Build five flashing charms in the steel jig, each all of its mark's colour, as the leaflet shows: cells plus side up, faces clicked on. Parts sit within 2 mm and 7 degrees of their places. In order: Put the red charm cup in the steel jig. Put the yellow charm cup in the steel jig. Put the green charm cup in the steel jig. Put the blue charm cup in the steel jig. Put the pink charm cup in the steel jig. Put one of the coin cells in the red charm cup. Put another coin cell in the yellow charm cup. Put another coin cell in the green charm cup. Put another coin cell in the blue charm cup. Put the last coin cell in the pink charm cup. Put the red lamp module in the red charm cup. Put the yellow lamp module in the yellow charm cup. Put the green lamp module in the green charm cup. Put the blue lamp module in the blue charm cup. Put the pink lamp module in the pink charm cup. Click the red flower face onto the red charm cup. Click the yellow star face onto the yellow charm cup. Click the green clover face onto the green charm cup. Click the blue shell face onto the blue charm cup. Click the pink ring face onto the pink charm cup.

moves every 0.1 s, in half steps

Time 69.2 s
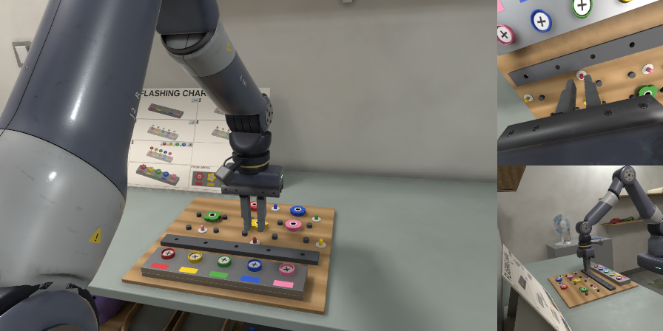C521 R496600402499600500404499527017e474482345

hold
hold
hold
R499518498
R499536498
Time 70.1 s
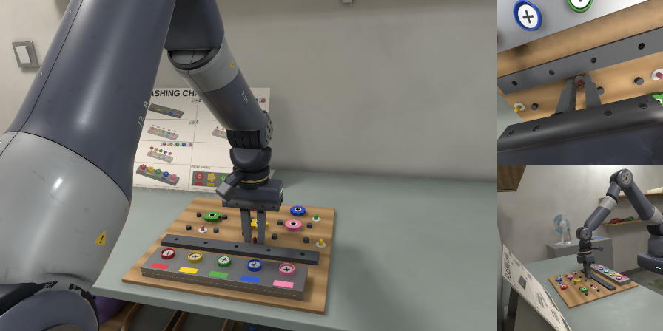C521 R496607403499600500404499527017e475485349

hold
hold
R499498498500500500490
hold
hold
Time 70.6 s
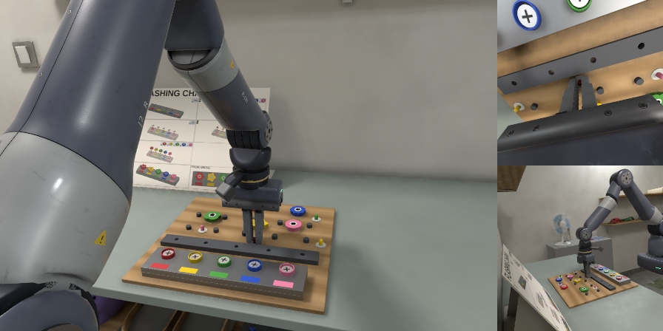C521 R496607403499600500404499527008e475485349

hold
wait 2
R500486497
R500472497
R493458495
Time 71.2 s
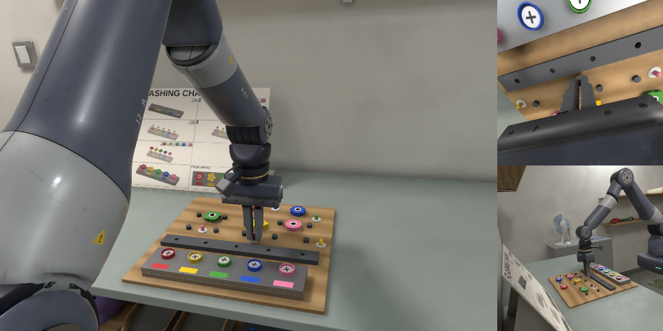C521 R496604403499600500404499527007e475484347

R480448491
R456454482
R434466474
R421482470
